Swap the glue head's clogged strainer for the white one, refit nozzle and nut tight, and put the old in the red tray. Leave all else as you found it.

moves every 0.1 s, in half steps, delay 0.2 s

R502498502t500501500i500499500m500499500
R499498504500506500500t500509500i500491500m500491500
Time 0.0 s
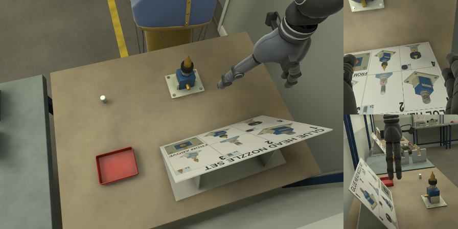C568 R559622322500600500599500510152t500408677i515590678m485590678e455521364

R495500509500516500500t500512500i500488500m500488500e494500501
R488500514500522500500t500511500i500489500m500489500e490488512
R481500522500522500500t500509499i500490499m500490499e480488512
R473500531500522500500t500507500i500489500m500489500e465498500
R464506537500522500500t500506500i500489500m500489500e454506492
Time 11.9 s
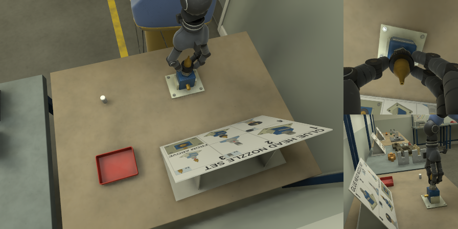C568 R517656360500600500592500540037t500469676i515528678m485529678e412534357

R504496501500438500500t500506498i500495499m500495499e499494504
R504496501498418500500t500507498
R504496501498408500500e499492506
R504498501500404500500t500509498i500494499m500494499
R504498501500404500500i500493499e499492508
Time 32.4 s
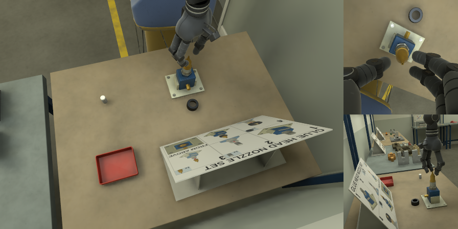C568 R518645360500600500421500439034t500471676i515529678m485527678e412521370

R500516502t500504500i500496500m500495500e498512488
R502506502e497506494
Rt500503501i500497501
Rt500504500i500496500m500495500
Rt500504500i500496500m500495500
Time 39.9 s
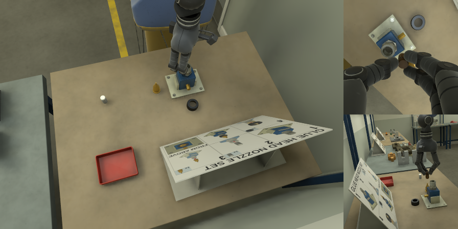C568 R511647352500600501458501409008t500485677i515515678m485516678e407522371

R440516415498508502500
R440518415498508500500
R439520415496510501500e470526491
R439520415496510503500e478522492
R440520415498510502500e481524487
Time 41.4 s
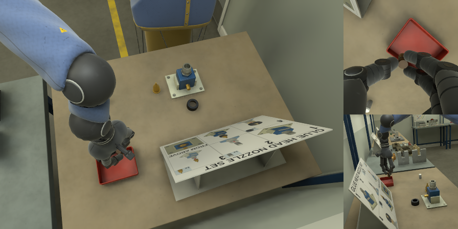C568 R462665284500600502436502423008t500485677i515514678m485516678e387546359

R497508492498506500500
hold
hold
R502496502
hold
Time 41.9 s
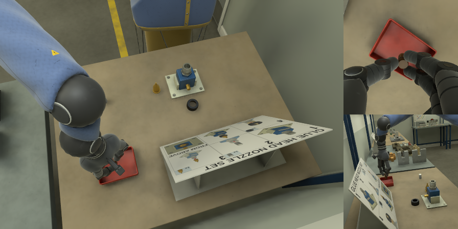C568 R457669277500600501431501428008t500485677i515514678m485516678e387549357

hold
R502508502
R502522502
R500534502
R500538502
R501530504
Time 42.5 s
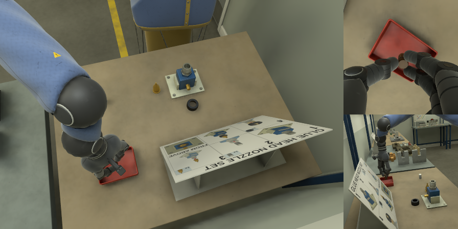C568 R457672277500600500431500428008t500485677i515514678m485516678e387551356

R503518504i500498499
R503506504t500501500i500499500m500499500
R502500502t500499500i500501500m500501500
R502500502t500497500i500503500m500503500
Rt500496500i500504500m500504500
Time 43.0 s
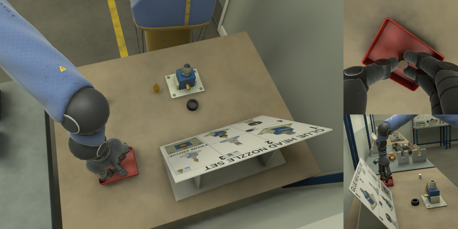C568 R457679277500600500431500428008t500485677i515514678m485516678e386555354

Rt500495500i500505500m500505500
Rt500493500i500507500m500506500
Rm500503500
hold
R500496502t500499500
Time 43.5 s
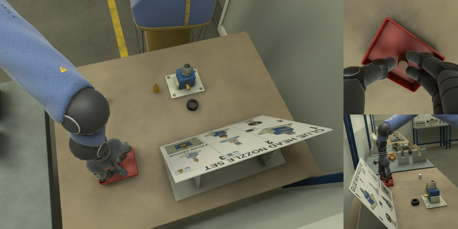C568 R457679277500600500431500428019t500479677i515520678m485521678e386555354

hold
hold
hold
R503484504
R501472504
R499464508
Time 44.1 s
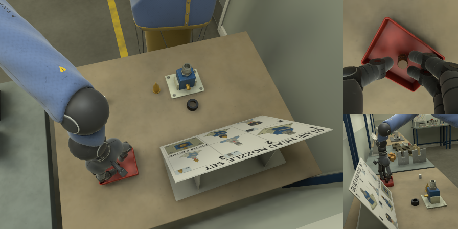C568 R457679277500600500431500428025t500475677i515523678m485523678e386555354

R499466516
R492470538
R483476564e463486535
R475482588e445488546
R473486602e436496550
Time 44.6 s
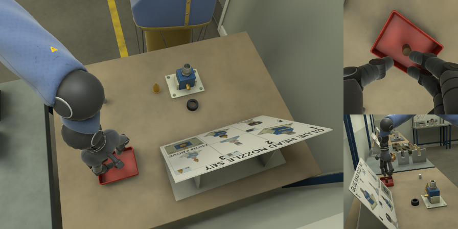C568 R455671282500600500431500428025t500475677i515523678m485523678e383551358

R470492607e432502552
R470496607e432506552
R470496609e434512552
R470498609e436514554
R472504606e438518553
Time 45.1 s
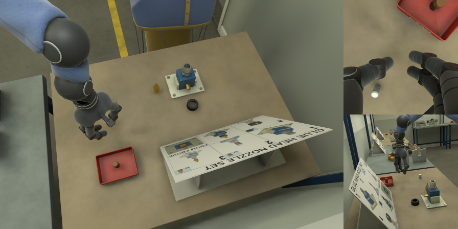C568 R447669310500600499431499428025t500475677i515523678m485523678e365549373

R473506602e442520551
R477508587e450522541
R483510568e462520529
R491512542e476518516
R496512523e487514506
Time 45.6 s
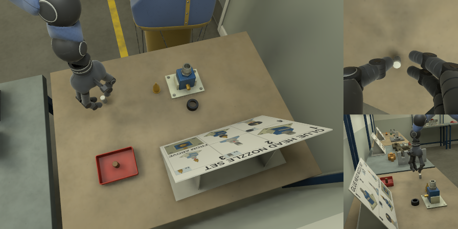C568 R439671335500600499431499428025t500475677i515523678m485523678e349553388

R500506510
R501500506
hold
hold
R502504500
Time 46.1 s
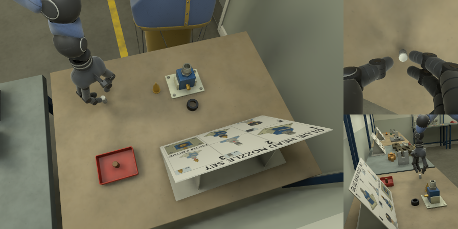C568 R438673340500600500431500428025t500475677i515523678m485523678e347555390

R502512498t500503500i500497500m500497500
R502520500t500503499i500497499m500498499
R502526502t500503500i500497500m500497500e489530486
R502522502t500505500i500495500m500495500e488532488
R500514502
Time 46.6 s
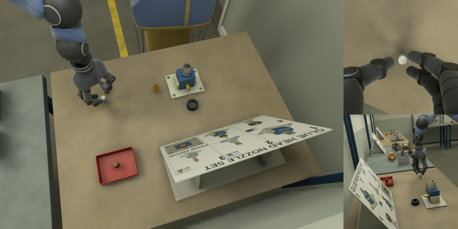C568 R438677339500600500431500428021t500478676i515521678m485521678e347556388

R502504502t500505500i500495500m500495500
Rt500505500i500495500m500495500
Rt500505500i500495500m500495500
Rt500499500i500499500m500495500
Rt500502499i500498499m500499499
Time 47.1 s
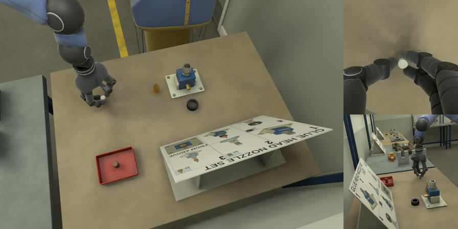C568 R438680339500600500431500428009t500484677i515516678m485515678e346560386

Rt500505498i500497498m500498499
Rt500505498m500500499
Rm500499499
Ri500497499m500498499
R500488502t500503499
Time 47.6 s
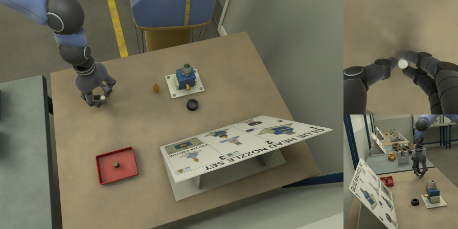C568 R438680339500600500431500428008t500484677i515515678m485514678e346560386

R505478503
R517470507
R534464510
R556458517
R572454520e547456480
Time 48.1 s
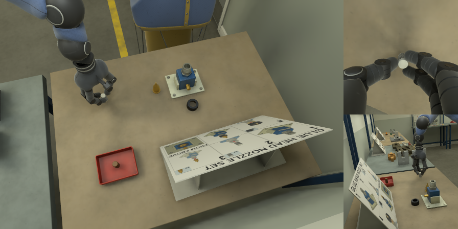C568 R440676340500600500431500428008t500484676i515515678m485515678e347558387

R585452524m500497499e557450478
R592452527t500504499i500496499e561452477
R592454529e561456475
R592456527e563458477
R594458526e565462476
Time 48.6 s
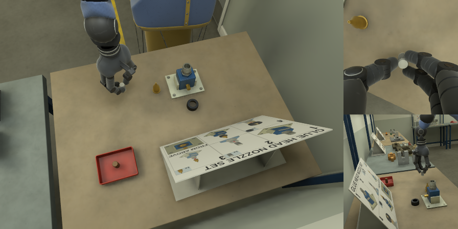C568 R461664345499600500431499428008t500484677i515515678m485514678e361545381

R596458526e565464478
R594458528e568464480
R596460528e568468482
R596462528e570470484
R596464528e572472483
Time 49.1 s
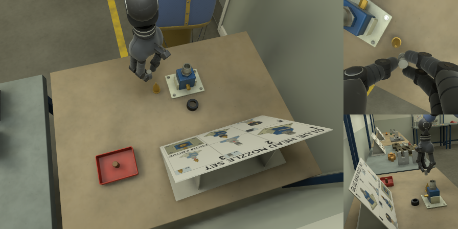C568 R486653352499600500431499428008t500485677i515515678m485514678e382532375

R594468526e570476484
R588476525e568482484
R575486521e558490484
R560496518e546498484
R537506512e526504483
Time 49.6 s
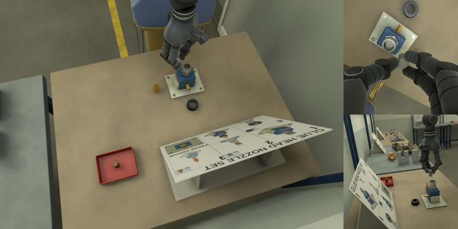C568 R511645359499600500431499428008t500485677i515515678m485514678e404523371

R517510507e510508486
R507506503
hold
hold
hold
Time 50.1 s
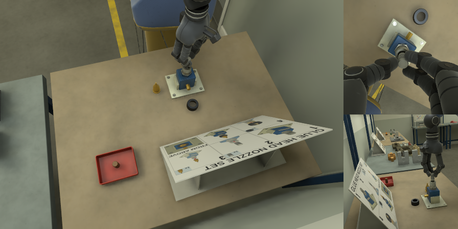C568 R517647361500600500431500428008t500485677i515515678m485514678e413523368

hold
hold
R502500502
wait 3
R501504504
R501510504
R500514502
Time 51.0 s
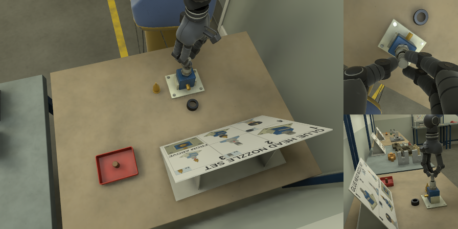C568 R518647361500600500431500428008t500485677i515515678m485514678e413523368

R502516502
R503516504
R503516504
R500512502
R500510502i500497499m500498499
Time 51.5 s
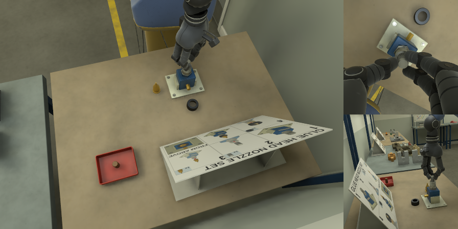C568 R518651361500600500431500428008t500485677i515515678m485514678e414525365

R500506502t500501500i500499500m500499500
R503502504t500499500i500501500m500501500
R503500504t500498500i500502500m500502500
Rt500496500i500504500m500504500
Rt500495500i500505500m500505500
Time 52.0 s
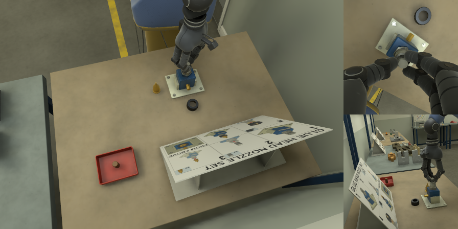C568 R517654361500600500431500428008t500484677i515516678m485514678e414526364

Rt500493500i500509500m500508500
Ri500508500m500505500
Ri500505500
R502496502t500497500m500503500
R502488502t500495500i500503500m500505500
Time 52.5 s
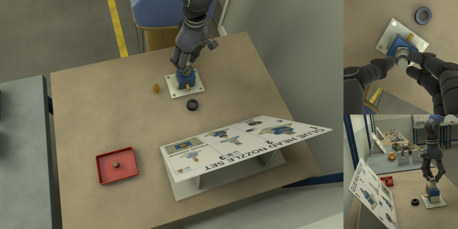C568 R517654361500600500431500428023t500477677i515523678m485522678e414526363

R500476502e490490514
R499470504500494500500i500502500e487486519
R493470505500486500500
R475486506500482500500
R453506508500482500500
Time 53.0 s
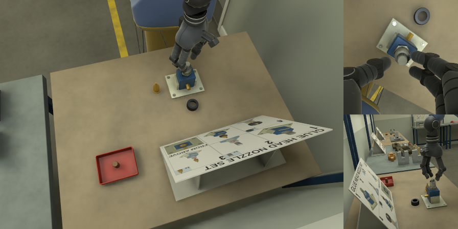C568 R517651361500600500432500427033t500471677i515527678m485527678e413524366

R430526506500482500500e433520510
R417540500500482500500e426528509
R415550490500482502500
R423554477500482502500
R444550467500482502500
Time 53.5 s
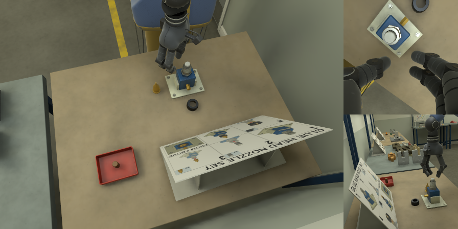C568 R502654362501600500445500416034t500471677i515527678m485527678e398527370

R466542465498480502500
R485530474498480500500e492520487
R496520489498482500500e499510492
R500508498
R500502502498496502500
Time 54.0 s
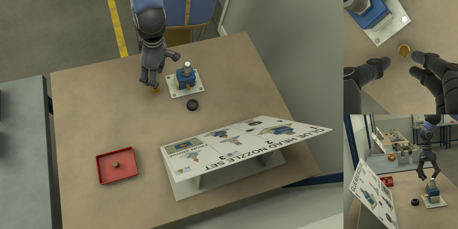C568 R489667354500600501461501408034t500471677i515527678m485527678e388537366

hold
R502498502500500500500
hold
R502504502
R502514500
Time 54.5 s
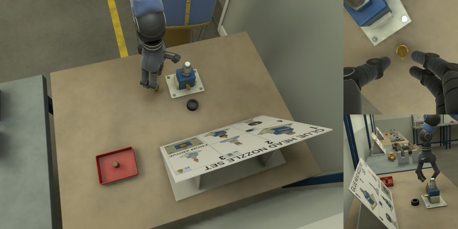C568 R488668353500600500466500406034t500471677i515527678m485527678e389537366

R502532500
R502546502t500503500i500497500m500497500
R503550504t500504499m500498500
R501546504m500498500e508528474
R500534502t500506500i500495500m500495500e505520483
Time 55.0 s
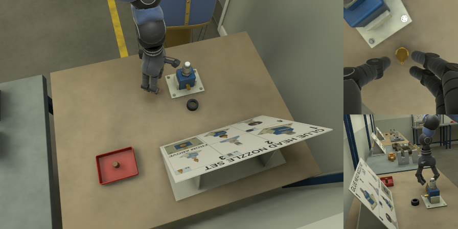C568 R488675353500600501466500406033t500471677i515527678m485527678e390541361

R503520504i500495500
R503508504t500504500i500495500m500495500
Rt500505500i500495500m500495500
Rt500505500i500495500m500495500
Rt500505500i500499500m500495500
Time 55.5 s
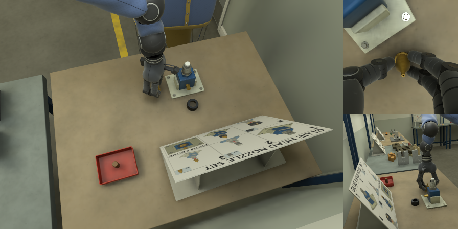C568 R488684353500600501466500406020t500478677i515521678m485521678e392545357

Rt500502499i500498499m500499499
Rt500504498i500496499m500497499
Rt500507497i500493498m500495498
Rt500506497i500495498m500496498
R502496502t500506498i500495498m500495498
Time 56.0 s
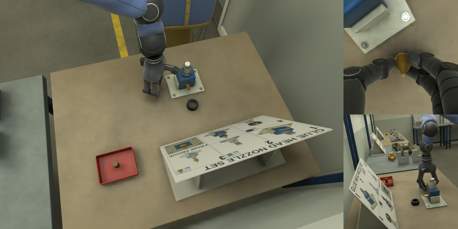C568 R488684353500600500466500406016t500481677i515519678m485519678e392545357

R502486502
R502474502
R507452503
R513430506t500507498e492464534
R526412510i500494498m500494498e501452540
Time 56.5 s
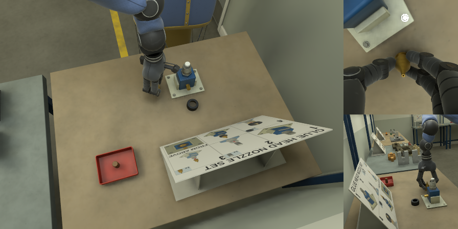C568 R488680353500600500466500406015t500481677i515518678m485519678e392544358

R539402514t500508497e513448540
R551404515e524450532
R562410516e535452526
R571422520e548458518
R575434521e555464511
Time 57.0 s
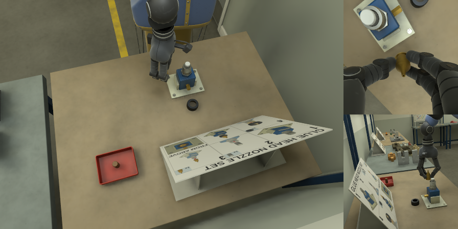C568 R498656355500600500466500406014t500482676i515518678m485519678e394531368

R571458520e555476501
R562480518
R543500513
R524510508
hold
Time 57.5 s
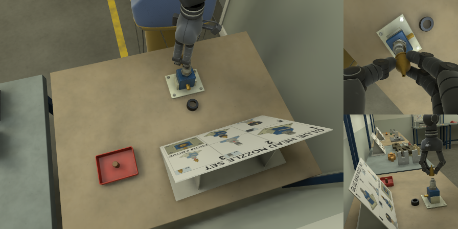C568 R514645360499600500466500406014t500482676i515518678m485519678e409521370

R503502504
hold
hold
R503504504
R503512504
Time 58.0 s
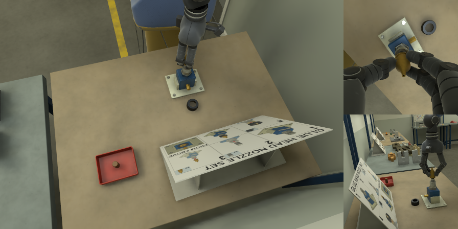C568 R517647361500600500466500406014t500482676i515518678m485519678e412522368

R502516502
R502518502
R502516502
R502514502t500506498i500495499m500495499
R502508502t500502499i500498499m500498499
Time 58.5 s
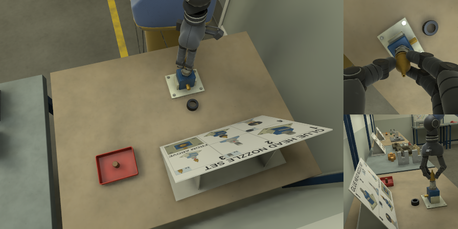C568 R517651361500600500466500406014t500482676i515518678m485519678e413524366

Rt500499500i500501500m500501500
R501498504t500498500i500502500m500502500
Rt500497500i500504500m500504500
Rt500496500i500505500m500504500
Rt500491500i500508500m500508500
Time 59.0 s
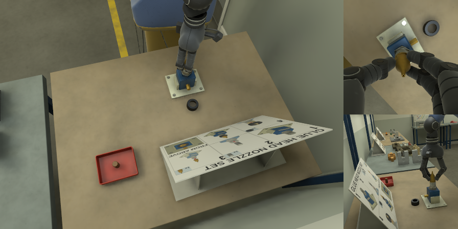C568 R517653361500600500466500406018t500480677i515520678m485520678e414525365

Rt500493500i500506500m500505500
hold
Rt500497500i500502500m500502500
R502490502t500490500i500510500m500510500
R502478502t500489500i500511500m500511500e494490513
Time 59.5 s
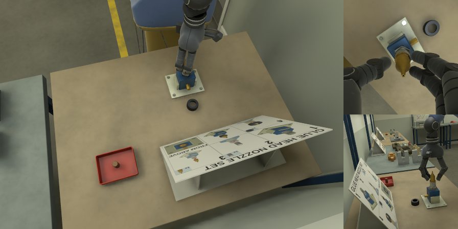C568 R517653361500600500466500406033t500471677i515528678m485527678e414525365

R502460502e490482524
R503444504m500505500e485478529
R503442504500508500500
R502452502500516500500
R509472494500518500500
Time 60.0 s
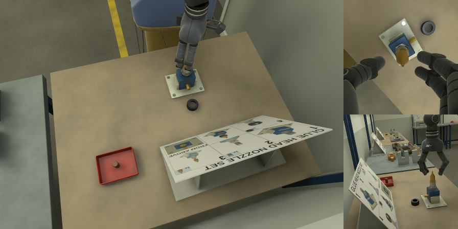C568 R517645361500600500466500406055t500461677i515538678m485538678e412521370

R518490485500520502500
R528516473500522502500
R534536464500522500500
R536556453500520500500e543530454
R533568447500520500500
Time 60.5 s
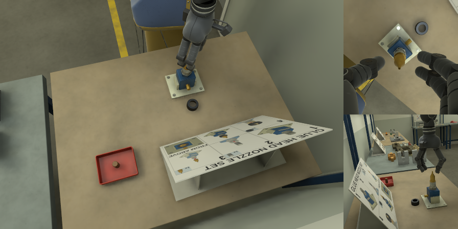C568 R522641356500600500448500414056t500460677i515539678m485538678e414520370

R526578449498522500500
R515582449498522498500
R502582455498520498500
R491578461498520498500e505550459
R487568472498522500500
